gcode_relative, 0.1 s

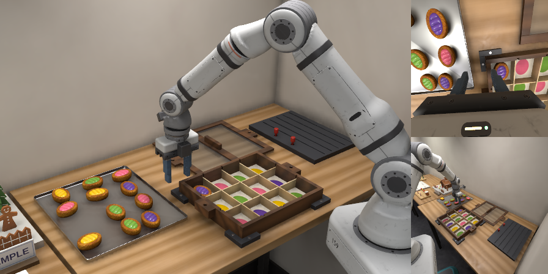R 473 -394 87, 0 0 -100, -94 -34 0, 51. Base. Camera 763 860 869, -25 -85 -46, -96 28 1

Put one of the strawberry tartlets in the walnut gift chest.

G91 G1 X17.5 Y-1.3 Z-3.1 A0.4 B-0.2 C-0.7 S50.8
